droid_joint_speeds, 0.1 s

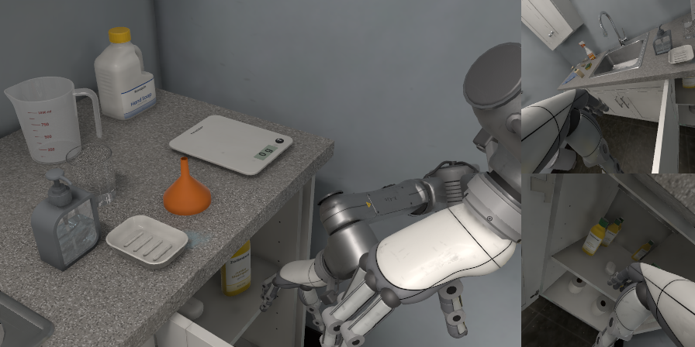R joints -4 56 1 122 -155 91 -113, 459 -452 685, 0 2 -100, 69 -72 -1, 104, tips 9 -10 133, 25 112 135, 7 113 135, -11 113 131. L joints 113 39 -65 105 -97 98 -91, 485 -48 1101, 0 0 -100, -100 0 0, 104, tips 9 10 133, 25 -112 135, 6 -113 135, -11 -113 131. Torso joints 586. Camera 692 278 1516, -19 -82 -55, -98 22 0

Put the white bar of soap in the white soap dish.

[0.00, -0.01, -0.03, -0.03, -0.03, -0.03, 0.00, 0.00, 0.000, 0.000, 0.000, 0.000, 0.000, 0.000, 0.000, 0.000, 0.000, 0.000, 0.000, 0.000, -0.03, -0.01, -0.01, 0.01, -0.03, -0.01, 0.01, 0.00, 0.000, 0.000, 0.000, 0.000, 0.000, 0.000, 0.000, 0.000, 0.000, 0.000, 0.000, 0.000, -0.090]
